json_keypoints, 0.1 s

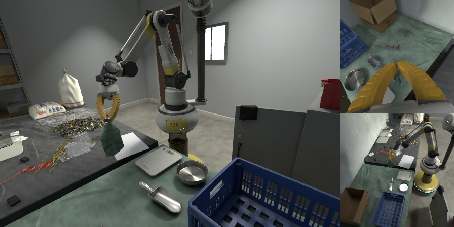R 551 -292 310, 68 9 -73, 12 -99 0, 2. Camera 1204 13 565, -94 -5 -34, -3 100 -6
{"arm": {"points": [470.2, -302.9, 397.5, 550.0, -281.4, 309.9, 552.8, -303.4, 309.8]}}

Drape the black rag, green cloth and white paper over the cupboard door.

{"arm": {"points": [462.2, -260.4, 410.8, 539.2, -227.6, 323.9, 545.5, -252.4, 323.8]}}
